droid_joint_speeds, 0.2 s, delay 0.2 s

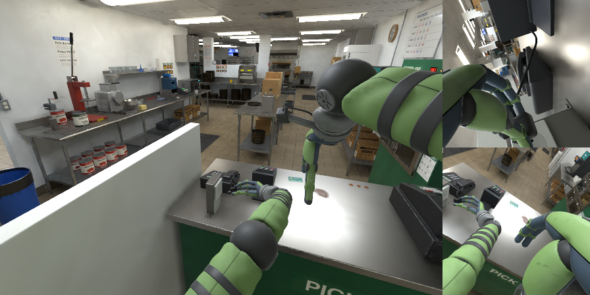R joints -51 13 -6 82 -39 72 47, 522 -12 1396, 0 0 -100, 100 0 0, 118, tips 15 -28 141, 23 110 144, 6 110 144. L joints -33 74 -45 54 -64 53 29, 866 254 1086, 1 95 -30, -100 1 1, 35, tips 15 -17 147, 23 -66 144, 6 -67 144. Torso joints 509. Camera 61 32 1659, 86 32 -39, 35 -94 0

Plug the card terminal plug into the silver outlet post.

[0.00, 0.00, 0.00, 0.00, 0.00, 0.00, 0.00, 0.00, 0.000, 0.000, 0.000, 0.000, 0.000, 0.000, 0.000, 0.000, 0.000, 0.00, 0.14, -0.13, -0.02, -0.11, 0.12, 0.05, 0.83, 0.000, 0.000, 0.000, 0.000, 0.000, 0.000, 0.000, 0.000, 0.000, 0.000]
